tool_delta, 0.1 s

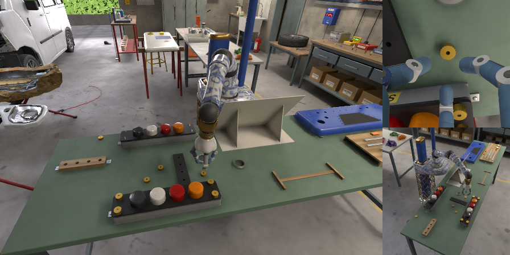R 63 623 639, -2 100 0, 88 1 -48, 39, tips 0 -28 147, 24 14 147, -23 13 147. Base. Camera 700, 1 57 82, 100 -1 0

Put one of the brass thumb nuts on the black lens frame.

R501500506500500500501t500500499i501500500m499500500 B500500500
